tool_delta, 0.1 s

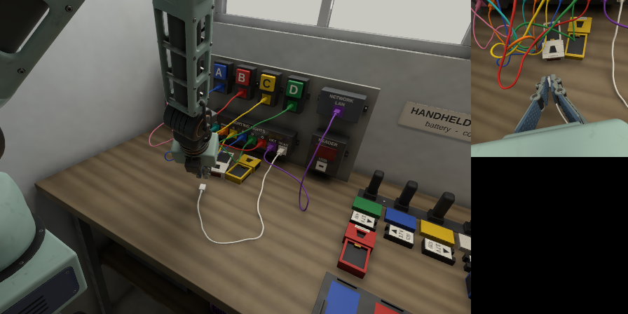R -58 434 627, 5 82 57, 100 0 -8, 7. Base. Camera 1307, 4 52 86, 100 -8 0

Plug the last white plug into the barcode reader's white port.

R496505525501500499501 B500500500
